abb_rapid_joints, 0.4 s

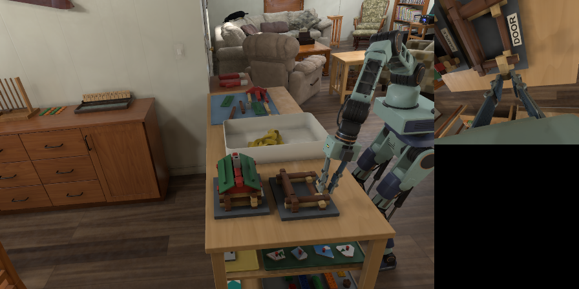R joints -40 55 15 65 -26 50 -31, 522 500 122, 25 9 -96, -96 -5 -26, 23. Torso joints 389. Base. Camera 828 1294 764, 7 -87 -49, -100 -2 -9
MoveAbsJ [-40.4,54.5,15.2,64.9,-26.0,50.1,-30.8], vmax, fine, tool0;
g_MoveTo 22.8;
Set_torso [388.6];
Set_base [0.0,0.0,0.0];

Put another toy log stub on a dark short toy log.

MoveAbsJ [-40.4,55.7,14.9,65.4,-26.4,48.5,-30.7], vmax, fine, tool0;
g_MoveTo 0.0;
Set_base [0.0,0.1,0.0];
